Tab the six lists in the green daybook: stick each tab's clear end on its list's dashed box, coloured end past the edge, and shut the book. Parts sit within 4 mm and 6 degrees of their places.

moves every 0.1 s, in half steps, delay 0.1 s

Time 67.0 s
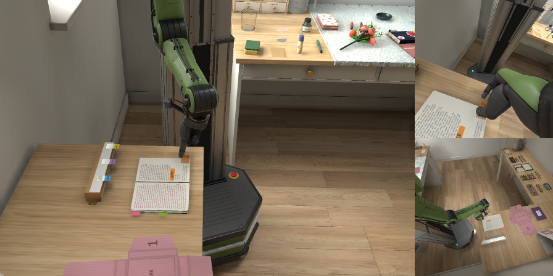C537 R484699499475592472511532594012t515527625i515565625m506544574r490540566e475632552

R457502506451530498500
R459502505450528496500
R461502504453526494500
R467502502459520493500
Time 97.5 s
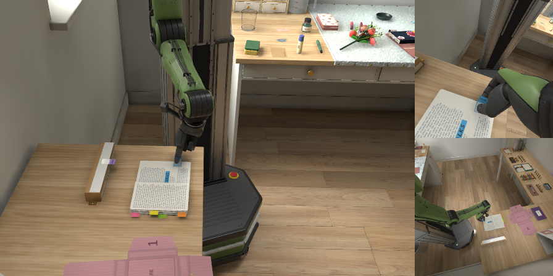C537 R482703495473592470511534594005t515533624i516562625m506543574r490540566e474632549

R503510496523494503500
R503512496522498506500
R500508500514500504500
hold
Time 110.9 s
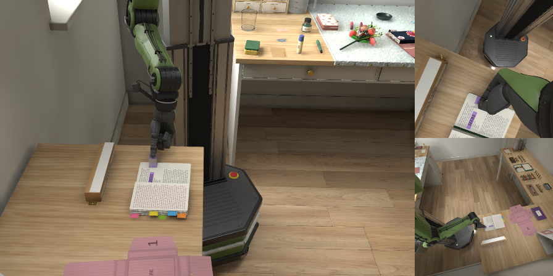C537 R465700494481562424512578561000t515539624i517549625m506545563r490543556e451632580

Rt500498500
Rt500498500i499503501
Rt500497499i499505501
Rt500493500i498516502m500499503r500499502
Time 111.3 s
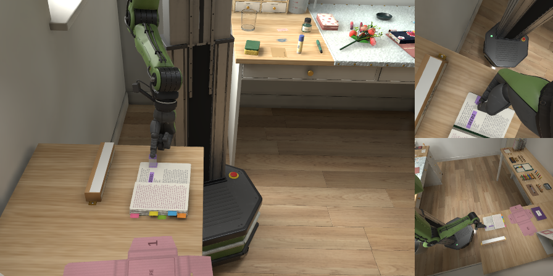C537 R465700494482562424511578561000t515535625i517548625m506545563r490543556e451633579

Rt500493500i498516500m500499507r500499505
Rt500497500i498518498m500498507r500499505
Rt500502500i499514496m500499507r500499505
Ri499511498m500499504r500499505
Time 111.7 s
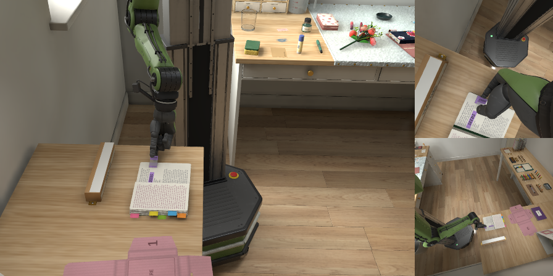C537 R465700494482562424511578561009t515529624i515562626m506544569r490542560e451633579

Ri499506500m500500502r500499505
Ri499500501m500500502
R500502500512502505500i500497501m500501502
R501504497525506509500i500494501
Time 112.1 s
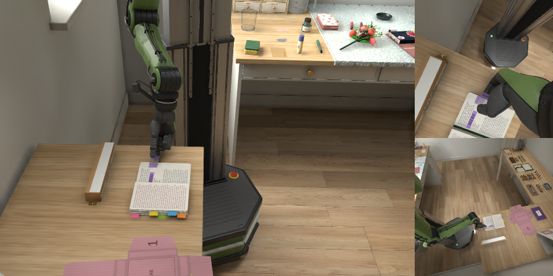C537 R465700494482562424511578561011t515532624i514573624m506543573r490540565e451633579

R503504494532508512500i501492501
R503504494534508511500i501492500
R503502496534506511500i501493500
R503502496535506510500i500494500
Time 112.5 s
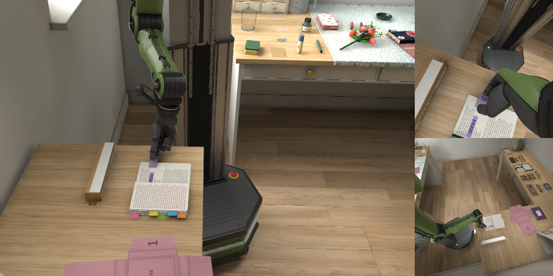C537 R464701494474575439509565575007t515532624i515566625m506544574r490540566e456634569

R503504496535506510500
R502504495535504510500i500497500
R502506495535504510500
R502506495534502508500
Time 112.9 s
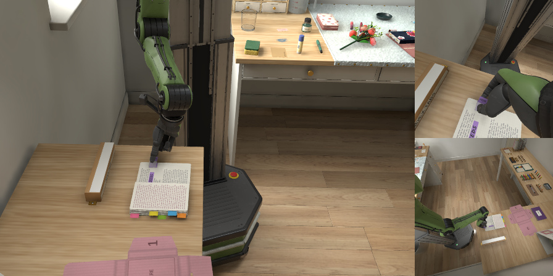C537 R464702494467585460508545589004t515532624i516560626m506544574r490540566e462633556

R501504497524502505500i500501500
R500500500511500503500
R501500502503500501500
Ri499501500
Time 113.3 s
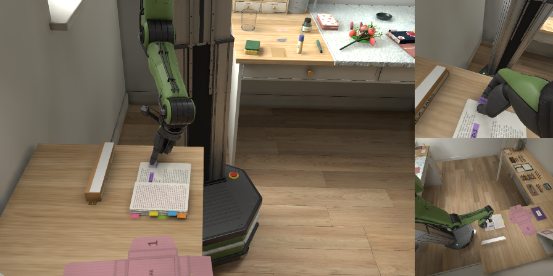C537 R464703494463589475508530595004t515532624i516560625m506544574r490540566e466631546

Ri499502500
hold
hold
hold
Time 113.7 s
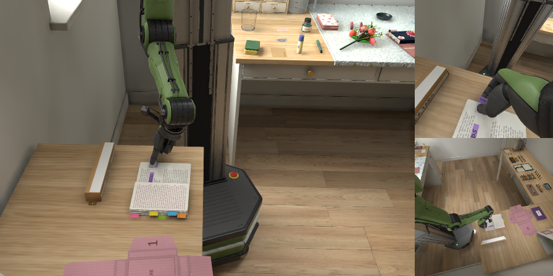C537 R465703494463590475508529595005t515532624i515561625m506544575r490540566e466630545

R498498501501492497500
R497498502503484494500
R497498502503486496500
R498500501
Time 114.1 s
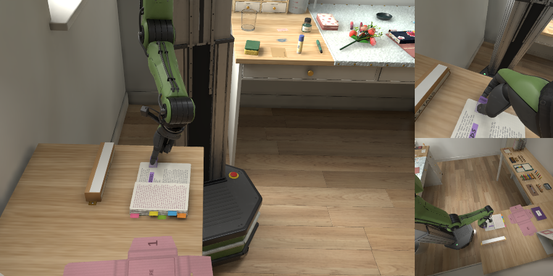C537 R464703494466590474503528596005t515532624i515561625m506544575r490540566e465631546

hold
R500500500500500500500
hold
hold
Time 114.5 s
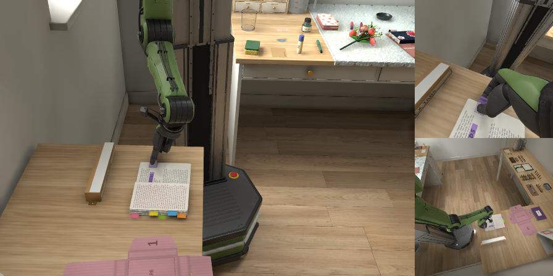C537 R464703494467591474501528596005t515532624i515561625m506544575r490540566e465631547

hold
R502502499507500501500
R503504496517500502500
R502508495522500502500
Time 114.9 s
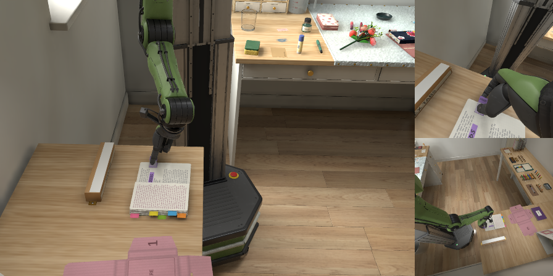C537 R464703494467592477501525597005t515532624i515561625m506544575r490540566e465631546

R502510495522500502500
hold
hold
R499510503t498503499
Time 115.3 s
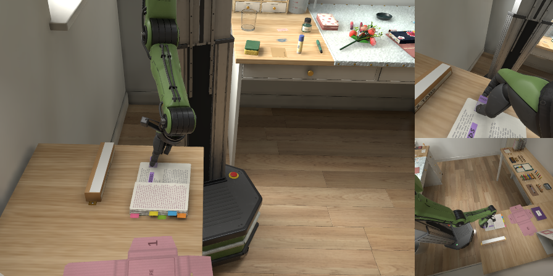C537 R465704493466593487500514599008t517530625i515562626m506544575r490540566e469627537

hold
Rt497504499
Rt496500499i499503499
R498510505507500501500i499505499
R498508505510500501500t496499499
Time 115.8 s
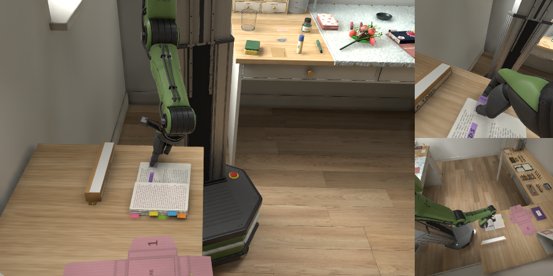C537 R465704494466593487500514599009t517529624i515563625m506544575r490540566e469627537

R499508507510500501500i499504500
Ri500503501
R501508506t498502500i500501501m500500499
Rm500500498r500500499
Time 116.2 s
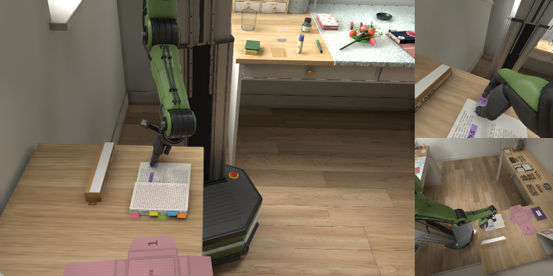C537 R464704494466593491501510599013t516527624i515567625m506544575r490540566e470626535

Rt498502500
R498508505t498503500i500501500
Rr500500499
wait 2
R498500505
R499490507
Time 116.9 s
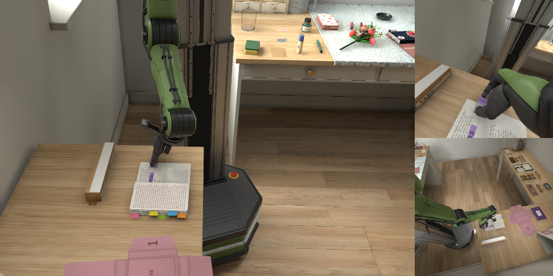C537 R465704494466593491500510599014t517526625i515567625m506544573r490540564e470626535

R499482507
R500480504t500499500i500499500m500500501r500500502
R499486503t500499500
hold
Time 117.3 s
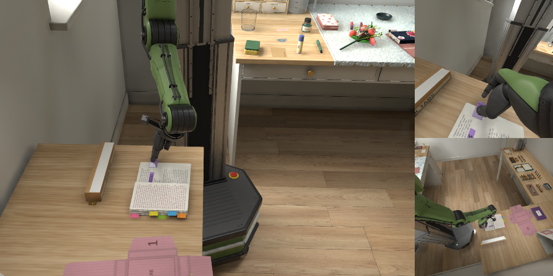C537 R465701496465593491500509600012t515528624i515567625m506544573r490540565e469628538

hold
R500500500
R500500500500500500500
hold
hold
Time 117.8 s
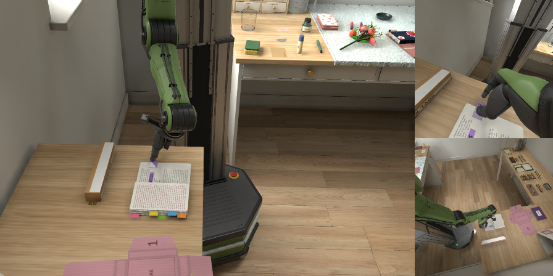C537 R464700496465593492500509600012t515528624i515566625m506544574r490540566e469628538

hold
R486488451478496498500t500491500i500508500
R472478401456494495500t500486500i500513500
R462472375443490493500
R465474375441486492500
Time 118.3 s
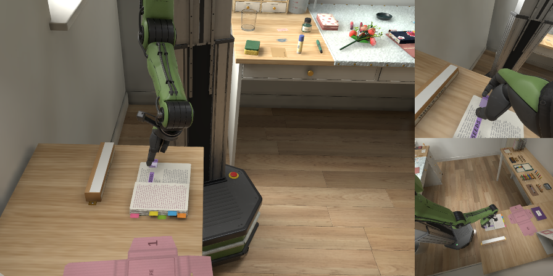C537 R462698486467592477498523597022t515521625i515573625m506544574r490540566e466627537

R463476376437482494500
R464478378437480494500
R467492392447480495500
R472508410459484496500
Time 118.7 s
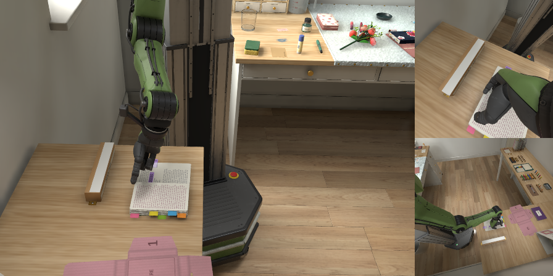C537 R455693458476575438490562578032t515514624i515579625m506544574r490540566e458626536

R482530439475490496500
R494540464
R508532486498500497500
R520514495500502496500
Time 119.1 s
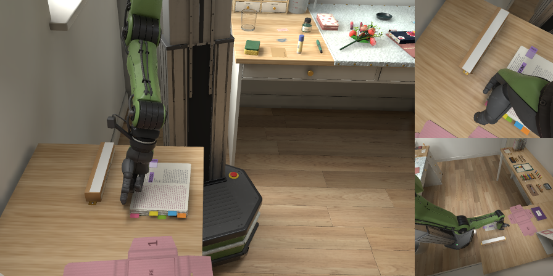C537 R451697444483561423487576564033t515514624i515579625m506544574r490540566e457623531

R530504499502502495500
R535502501501504493500
R539500501501504493500i499500500
R539500501501504493500
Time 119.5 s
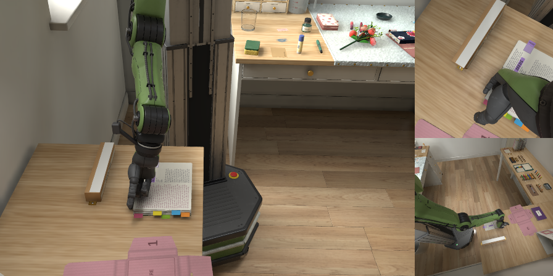C537 R456698443483562423491576564033t515514624i516579625m506544574r490540566e461623529

R538500499501502493500
R537500500501502493500
R527496499500502496500
R516492500
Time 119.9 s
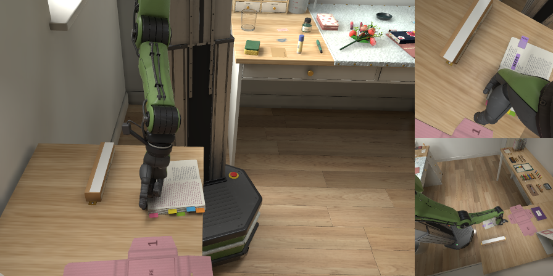C537 R463698443485563424495577564033t515514624i515579625m506544574r490540566e464623529

R503480501
R497466504501502502500
R508456502496512497500
R526458506491528489500
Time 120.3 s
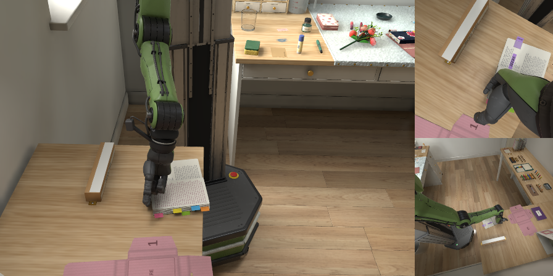C537 R465694443484563424496577564033t515514624i515579625m506544574r490540566e464624530

R544478510487544480500
R554496511484554472500
R559508511485560469500
R560510510486560467500
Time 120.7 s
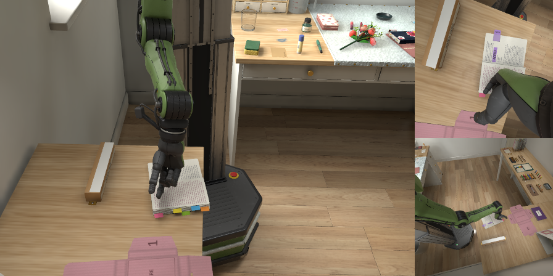C537 R472689445471560425523580555033t515514624i515579625m506544574r490540566e467625533

R559510508488560466500
R559510511489560465500
R559508511489560465500
R558508509491560464500
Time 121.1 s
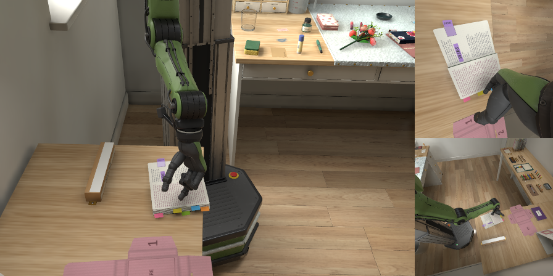C537 R483691447455562436560574530033t515514624i515579625m506544574r490540566e472626535

R558508509493560463500
R558506509495558462500
R558506509496558461500
R552506507497554463500
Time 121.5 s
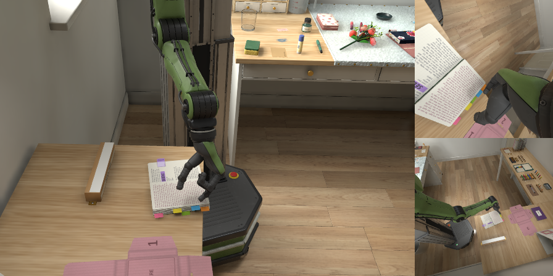C537 R495693449449572453583556495033t515514624i515579625m506544574r490540566e477627536

R532504505498536476500
R514502504
hold
hold
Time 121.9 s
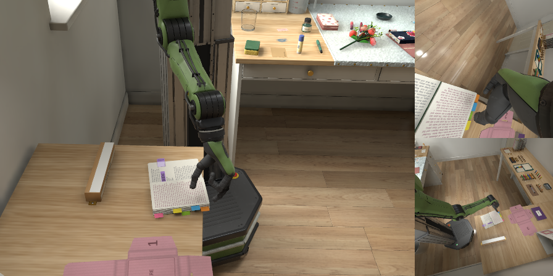C537 R502694451452580465587540472033t515514624i515579625m506544574r490540566e479627537

Ri500501500
R500500500500500500500t516506501i501511500m500499507r500500501
Rt542529493i503530495m498510532r500500518
R500500500t553552477i507549484m497553551r497523546
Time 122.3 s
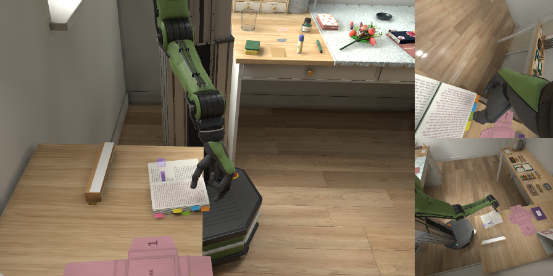C537 R502694451452580465587540472033t523516625i515585625m506543578r490540567e479627538

Rt538568460i509549476m498598530r493573548
Rt505566454i509531481m500599497r493601515
Rt486544469i506514489m501563476r495583488
Rt491519485i503506494m501517487r499535484
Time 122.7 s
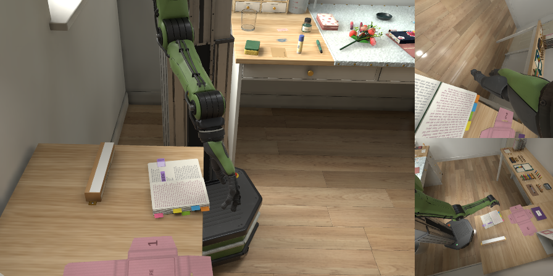C537 R502694451452580465587540472034t570590582i525637603m504641613r483621615e479627537

Rt496504497i500495503m500497502r500506495
Rt502498501i498472512m500477513r501489507
Rt502496503i497451509m500456513r503468511
Rt503495504i498453500m501447502r504450506
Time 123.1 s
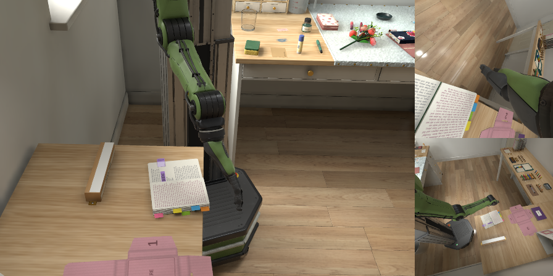C537 R502694451452580465587540472014t562600576i525623611m504636615r483634607e479627537

Rt503497502i499467492m501457493r503453496
Rr501472493
Rt501499501i500495497m500492496
Rr500496498
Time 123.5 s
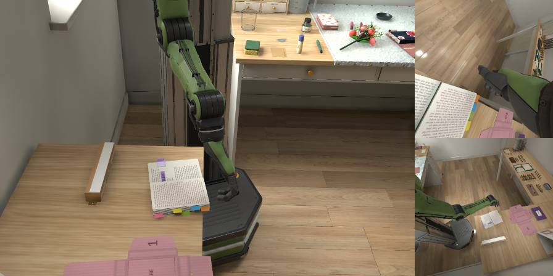C537 R502694451452580465587540472000t565596579i523581605m505585611r486581608e479627537

R500504500
R498528501502494503500
R496556500502488508500
R493568499500486509500
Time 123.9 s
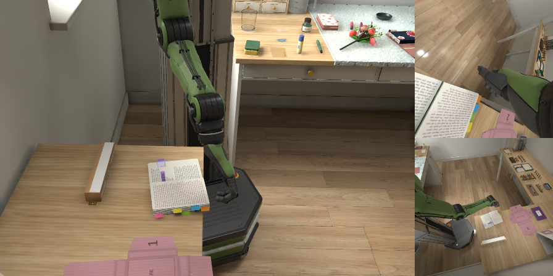C537 R501698451451580464587542475000t565595580i523581605m505584611r487579606e480626537

R490560499498490505500
R484538500497496504500
R479518500499502503500
R477504499498504501500
